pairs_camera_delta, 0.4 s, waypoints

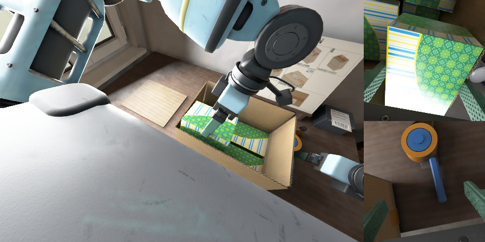R 404 131 358, 26 11 96, 86 44 -28, 110. L 88 -4 339, -28 57 77, -50 60 -63, 100. Base. Head 31 57. Camera 575, 0 -54 -84

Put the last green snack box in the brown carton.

R: position x=+0 y=+1 z=+0 | L: position x=-3 y=+47 z=+71 rotation rx=-0.1 ry=+0.0 rz=+0.0 grip=-6 | base forward=+0 left=+0 turn_left=+0.0
